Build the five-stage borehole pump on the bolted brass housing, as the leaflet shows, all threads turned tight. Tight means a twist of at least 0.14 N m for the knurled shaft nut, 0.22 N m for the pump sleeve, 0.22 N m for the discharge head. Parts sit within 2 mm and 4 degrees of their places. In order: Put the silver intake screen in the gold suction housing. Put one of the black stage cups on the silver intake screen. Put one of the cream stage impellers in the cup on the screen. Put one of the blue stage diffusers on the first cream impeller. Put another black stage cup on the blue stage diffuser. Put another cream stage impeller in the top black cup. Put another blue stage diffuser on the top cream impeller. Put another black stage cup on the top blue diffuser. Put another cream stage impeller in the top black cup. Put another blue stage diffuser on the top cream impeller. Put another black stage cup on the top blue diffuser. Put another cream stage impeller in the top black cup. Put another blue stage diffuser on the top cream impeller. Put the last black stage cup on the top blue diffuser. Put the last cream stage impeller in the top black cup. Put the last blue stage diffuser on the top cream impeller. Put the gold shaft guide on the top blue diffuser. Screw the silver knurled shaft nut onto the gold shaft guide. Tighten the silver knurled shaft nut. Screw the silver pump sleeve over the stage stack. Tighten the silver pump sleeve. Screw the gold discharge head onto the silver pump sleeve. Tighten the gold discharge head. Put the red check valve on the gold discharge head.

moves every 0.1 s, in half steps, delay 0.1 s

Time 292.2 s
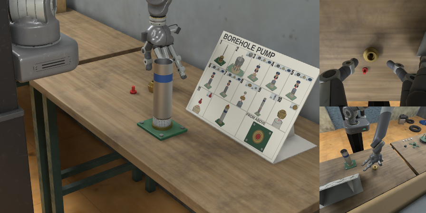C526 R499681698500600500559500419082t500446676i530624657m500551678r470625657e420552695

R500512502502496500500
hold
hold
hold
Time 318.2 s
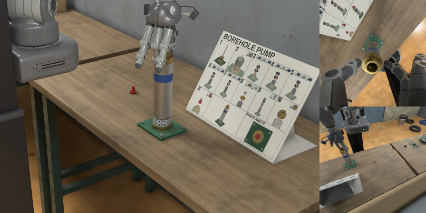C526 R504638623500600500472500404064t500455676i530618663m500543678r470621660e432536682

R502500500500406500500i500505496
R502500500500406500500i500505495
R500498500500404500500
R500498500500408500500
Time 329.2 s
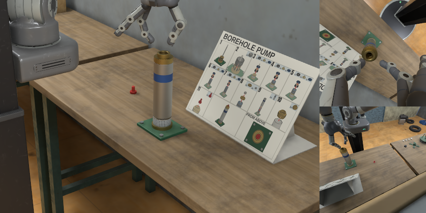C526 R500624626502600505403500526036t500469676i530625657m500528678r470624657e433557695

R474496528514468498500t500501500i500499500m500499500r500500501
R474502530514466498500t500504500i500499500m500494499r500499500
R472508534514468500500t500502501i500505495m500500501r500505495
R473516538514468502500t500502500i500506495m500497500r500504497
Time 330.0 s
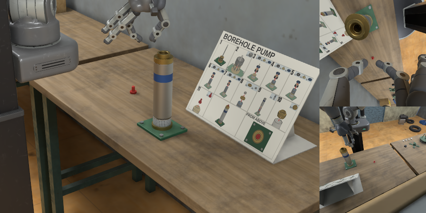C526 R489630643494597525403500477021t500475675i530622659m500519677r470623659e420541689

R485566567512472502500
R487570568508476503500
R491574568506480501500
R495574567504482501500
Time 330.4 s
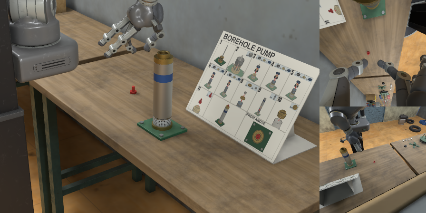C526 R485645658485594530410500457026t500474675i530624657m500524678r470624657e420543690

R497574567500482500500
R495574569497480496500
R492572572495474495500
R487570570493472493500
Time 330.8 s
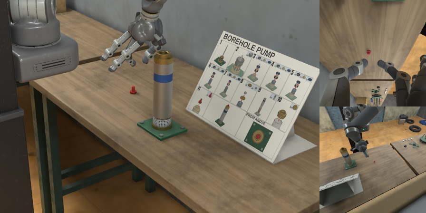C526 R483662674481595526418500443026t500474675i530624657m500524678r470624657e417555697

R485570565491470491500e441574528
R480570559491470491500
R480566547493472491500
R485558534497478492500
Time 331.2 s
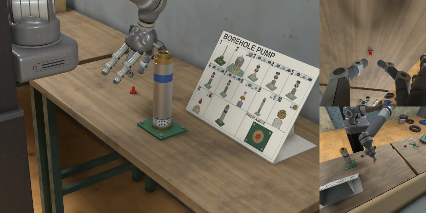C526 R479678688481597515433499425026t500474675i530624657m500524678r470624657e406571703

R491542519499486494500
R495528509499492496500
R498512502
R500502500
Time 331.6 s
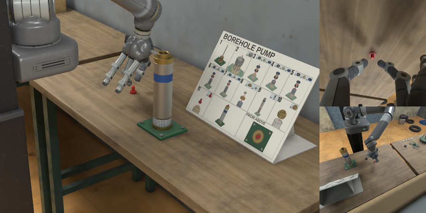C526 R478686691484598512441500419026t500474675i530624657m500524678r470624657e401579705

hold
hold
R500500500
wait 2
R498510500
R498520502500500502500
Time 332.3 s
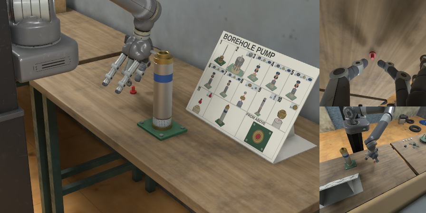C526 R477686691484598512441500419026t500474675i530624657m500524678r470624657e401579705

R500522502
R500520500
R498514498
R500508500
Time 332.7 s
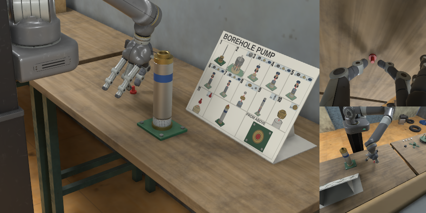C526 R477691692483598512441500419026t500474675i530624657m500524678r470624657e402582705

hold
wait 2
Rt500504500m500495500
hold
Rm500495500
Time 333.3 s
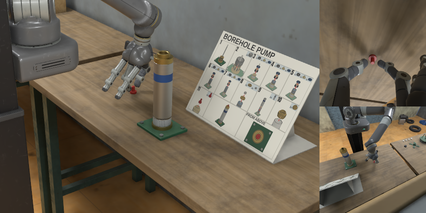C526 R477692692483598512441500419025t500475675i530624657m500523678r470624657e402583705

Rt500504501m500495500
Rt500504501m500495500
Rt500504500m500495500
Rt500506500m500495500
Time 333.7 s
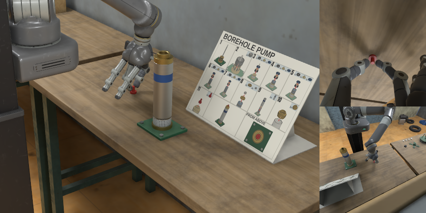C526 R477692692483598512441500419014t500479676i530624657m500517678r470624657e402583705

Rt500506500m500495500
Rt500501499m500498499
Rt500503498i500498502m500493497r500498502
Rt500506497i500495504m500488495r500493505
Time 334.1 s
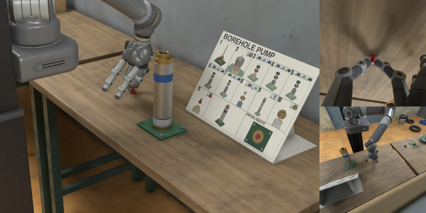C526 R477692692483598512441500419009t500483677i530624657m500515679r470624657e402583705

Rt500507497i500493506m500488495r500493506
Rt500508497i500492506m500488495r500492506
Ri500492506r500492506
Ri500492506r500492506
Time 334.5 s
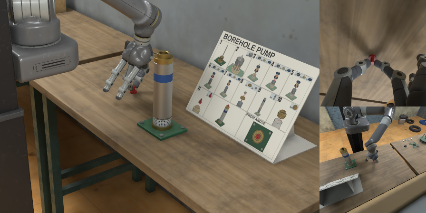C526 R477692692483598512441500419007t500483676i530618662m500513678r470617663e402583705

Ri500492505r500492505
Ri500492505r500492505
R500494498t500513495i500492505m500480491r500492505
R499482496t500521490i500494504m500469483r500493504e494494499
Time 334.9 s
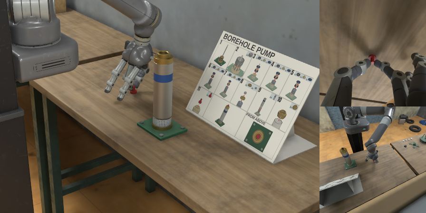C526 R477692692483598512441500419007t500483676i530608669m500513678r470608669e402583705

R504462487t500523489i500493504m500466481r500492504
R509440475i500492504r500493503
R515426460m500466481r500495503
R517420447i500495502r500497502
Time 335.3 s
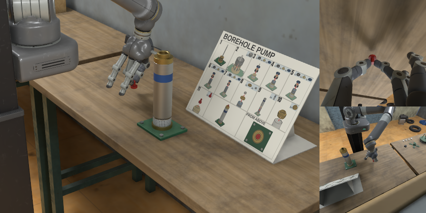C526 R478683689483598513441500419005t500484675i530600674m500512678r470598674e402577704

R520418441r500498501
R522420436
R524422436e533442477
R526422436e535442473
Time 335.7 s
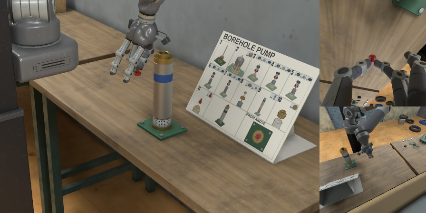C526 R482666676483598513441501419005t500484675i530595676m500512678r470595676e408561700

R527420436
R531420435
R532424437
R533426435
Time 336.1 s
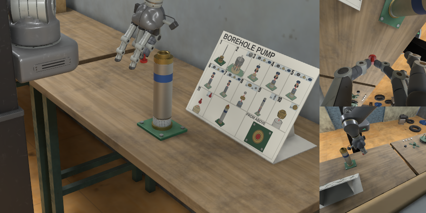C526 R488648662483598513441501419005t500484675i530595676m500512678r470595676e416547693

R535430431
R534436427
R534442423
R533448417
